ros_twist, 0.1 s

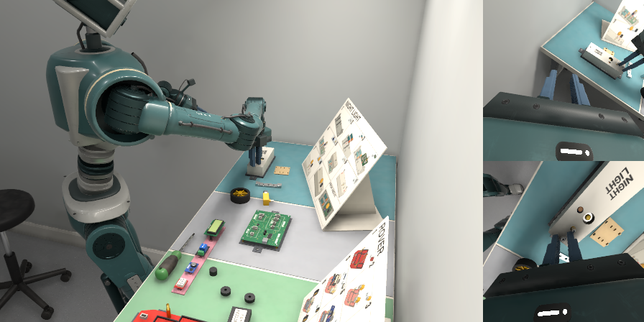R 515 17 55, 0 0 -100, 98 19 0, 16. L 457 295 139, 77 -29 -57, -34 -94 2, 27. Base. Camera -122 -1173 732, 39 80 -45, 90 -44 -1

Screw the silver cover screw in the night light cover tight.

right_twist: {linear: {x: 0.000, y: 0.000, z: 0.000}, angular: {x: -0.01, y: -0.01, z: 2.02}}
right_gripper: {position: 0.016}
left_twist: {linear: {x: 0.000, y: 0.000, z: 0.000}, angular: {x: 0.00, y: 0.00, z: 0.00}}
left_gripper: {position: 0.027}
cmd_vel: {linear: {x: 0.000, y: 0.000}, angular: {z: 0.00}}
